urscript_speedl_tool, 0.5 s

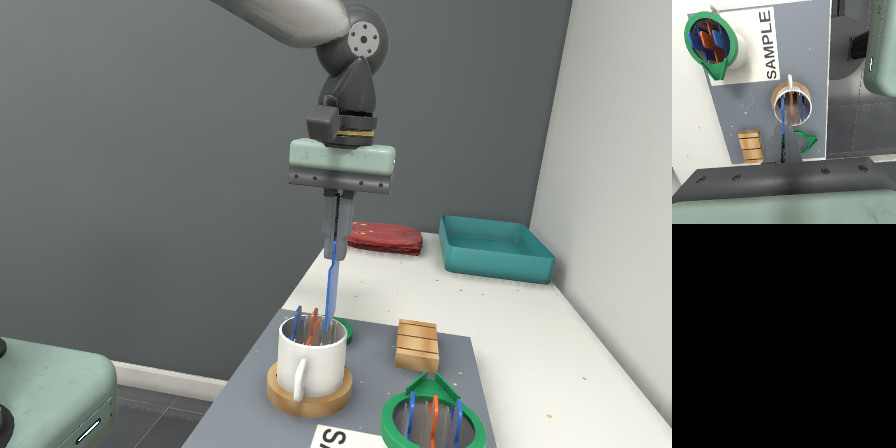R 12 156 495, 0 100 0, -98 0 17, 2. Camera 1200, 2 25 97, 100 -8 0

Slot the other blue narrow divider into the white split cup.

speedl(in_tool([0.000, 0.000, 0.083, 0.00, 0.00, 0.00]), a=5)
rq_move(255)
